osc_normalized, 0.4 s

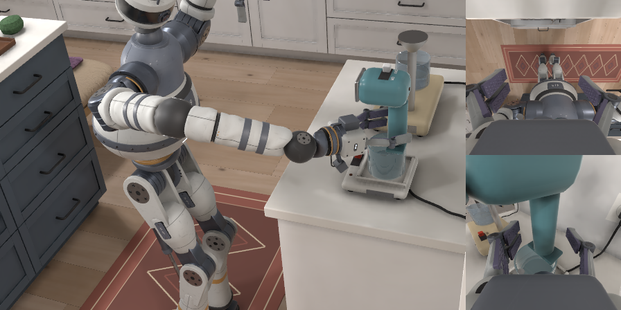R 669 -126 1055, 70 70 -14, 70 -71 -1, 84. L 273 70 1217, 0 0 -100, 0 -100 0, 120. Camera 934 -1403 1944, -38 72 -58, 91 39 -12

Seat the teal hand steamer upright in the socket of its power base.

[-0.334, -0.327, 0.066, 0.000, 0.000, 0.000, -0.40, 0.000, 0.000, 0.000, 0.000, 0.000, 0.000, -1.00]
